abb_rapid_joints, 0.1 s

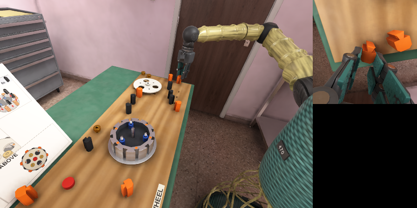R joints 147 77 34 118 100 85 -28, 582 -481 65, 0 0 -100, 89 -45 0, 22. Torso joints 508. Camera 518 389 463, 18 -78 -60, -95 -30 10
MoveAbsJ [146.8,77.4,34.0,118.2,99.6,85.3,-28.5], vmax, fine, tool0;
g_MoveTo 22.1;
Set_torso [508.4];

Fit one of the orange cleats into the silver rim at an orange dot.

MoveAbsJ [147.9,77.0,34.6,118.1,100.8,86.4,-28.3], vmax, fine, tool0;
g_MoveTo 0.0;
